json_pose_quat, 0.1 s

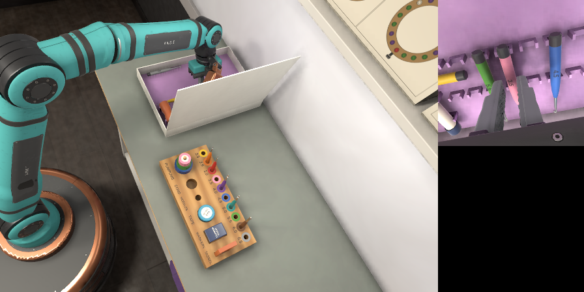R 797 -34 827, -6 -25 -97, 97 -23 0, 16. Camera 230 -516 1743, 43 25 -87, 74 -64 18
{"arm": {"position": [0.797, -0.034, 0.827], "rotation": [0.081, 0.779, 0.614, -0.104], "gripper": 0.016}}

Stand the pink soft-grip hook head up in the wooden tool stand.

{"arm": {"position": [0.798, -0.034, 0.811], "rotation": [0.081, 0.778, 0.614, -0.104]}}
